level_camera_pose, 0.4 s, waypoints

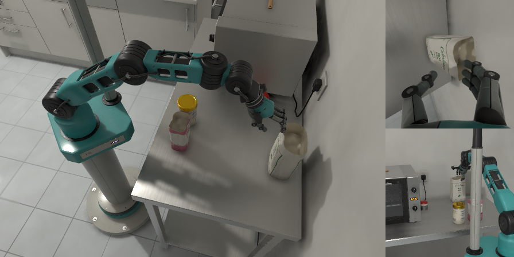R 264 671 501, 59 80 -15, 77 -61 -20, 44, tips 0 -30 122, 19 30 123, 0 29 123, -19 29 123. Camera 1795, 0 81 59, 100 -1 0
R566668375559580485577439480044t500500500i500500500m500500500r500500500

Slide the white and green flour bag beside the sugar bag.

R569671375558580485577440480037t500504500i500495500m500496500r500495500
